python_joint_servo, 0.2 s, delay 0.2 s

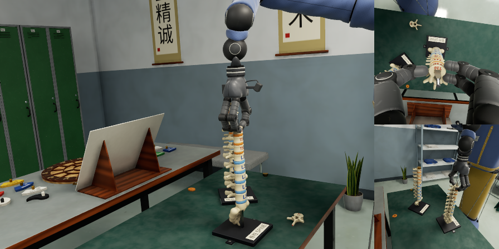R joints 109 6 -108 112 -67 11 117, 592 154 362, 1 2 -100, 20 98 2, 31, tips 0 -29 158, 15 25 160, -15 25 160. Torso joints 795. Base. Camera 304 1236 596, 39 -90 -18, -92 -38 -7
arm.servo_j([1.900, 0.096, -1.891, 1.953, -1.174, 0.186, 2.049])
arm.gripper.move(0.031)
arm.move_thumb(0.000, -0.029, 0.158)
arm.move_index(0.015, 0.025, 0.160)
arm.move_middle(-0.015, 0.025, 0.160)
torso.move(0.795)
base.move(0.000, 0.000, 0.000)

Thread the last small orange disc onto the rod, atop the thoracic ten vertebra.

arm.servo_j([1.936, 0.112, -1.880, 1.946, -1.180, 0.229, 2.030])
arm.gripper.move(0.042)
arm.move_thumb(0.000, -0.033, 0.158)
arm.move_index(0.015, 0.031, 0.160)
arm.move_middle(-0.015, 0.031, 0.160)
